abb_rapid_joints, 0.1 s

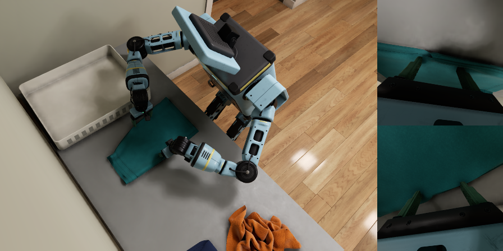R joints 106 33 -88 100 78 -88 -27, 503 -144 29, 1 -3 -100, 100 8 0, 93. L joints 84 37 -66 105 -104 73 -26, 489 81 19, 4 -47 -88, 100 8 0, 84. Torso joints 387. Base. Camera 876 661 1367, -35 -40 -84, -81 58 6
T_ROB_R: MoveAbsJ [106.4,33.3,-88.1,100.2,78.4,-88.3,-27.3], vmax, fine, tool0;
T_ROB_R: g_MoveTo 93.5;
T_ROB_L: MoveAbsJ [84.3,37.3,-66.0,105.5,-103.5,72.9,-25.9], vmax, fine, tool0;
T_ROB_L: g_MoveTo 83.8;
Set_torso [387.3];
Set_base [0.0,0.0,0.0];

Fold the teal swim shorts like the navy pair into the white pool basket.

T_ROB_R: MoveAbsJ [106.1,32.4,-87.7,99.7,78.6,-87.8,-27.1], vmax, fine, tool0;
T_ROB_R: g_MoveTo 84.5;
T_ROB_L: MoveAbsJ [84.1,37.1,-66.2,105.1,-103.7,72.9,-26.0], vmax, fine, tool0;
T_ROB_L: g_MoveTo 83.9;
Set_base [0.0,0.1,0.0];
